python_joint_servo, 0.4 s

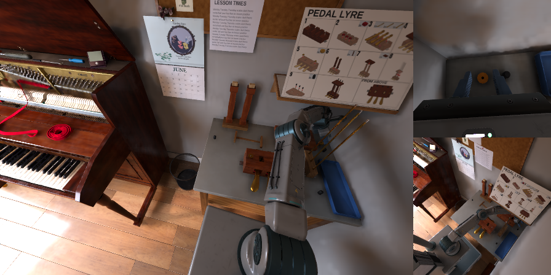R joints 0 80 -56 45 26 54 -117, 735 -341 48, 3 -57 -82, -100 -6 1, 42. Torso joints 393. Base. Camera -2 172 721, 62 18 -76, 28 -96 0
arm.servo_j([-0.004, 1.399, -0.981, 0.793, 0.455, 0.951, -2.038])
arm.gripper.move(0.042)
torso.move(0.393)
base.move(0.000, 0.000, 0.000)

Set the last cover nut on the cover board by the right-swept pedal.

arm.servo_j([0.004, 1.446, -0.967, 0.770, 0.451, 0.926, -2.005])
